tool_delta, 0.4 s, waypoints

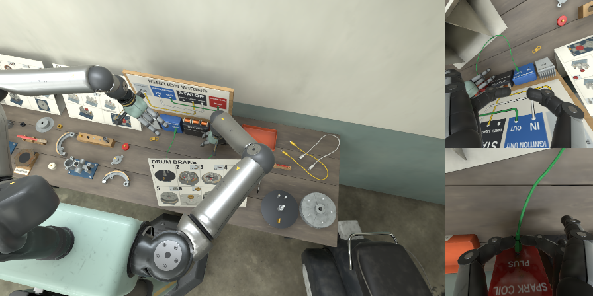R -23 1142 495, -5 99 11, -99 -6 13, 7, tips 0 -15 128, 23 78 145, 0 10 131, -23 78 145. L -313 891 502, 14 99 7, -77 7 64, 23, tips 0 21 129, 23 -98 133, 0 -20 131, -23 -103 129. Base. Camera 1208, 0 93 38, 100 0 0

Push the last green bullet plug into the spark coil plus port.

R494499502500500500493t500506497i500500500m500490495r500500500 L500500500500500500501t500500500i500496496m500500500r500500499 B500500500
